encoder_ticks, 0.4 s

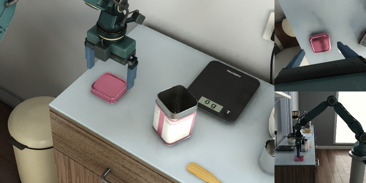R joints 3 40 94 0 46 -3, 500 -30 58, 0 0 -100, 0 -100 0, 110. Camera -175 -497 850, 60 34 -72, 55 -83 7
2086,2500,3123,2049,2571,2010,110

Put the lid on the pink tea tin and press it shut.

2087,2515,3127,2048,2550,2009,110
